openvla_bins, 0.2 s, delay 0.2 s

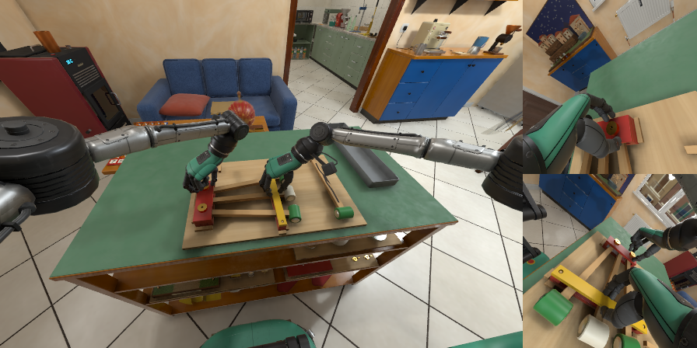R 44 53 556, -7 71 70, -99 5 -16, 18, tips 15 30 124, 25 63 125, 7 63 125, -10 43 56, -22 42 51. L -181 35 553, -6 72 69, 88 -28 37, 37, tips 15 -21 124, 24 -72 125, 6 -73 125, -10 -40 66, -21 -39 60. Base. Head -8 37. Camera 485, 2 -71 -71

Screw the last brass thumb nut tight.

128 128 128 128 128 128 9 128 128 128 128 128 128 128 128 128 128 128 128 128 128 128 128 128 128 128 128 128 67 128 122 128 127 134 128 128 134 128 128 128 128 128 128 128 128 128 128 128 128
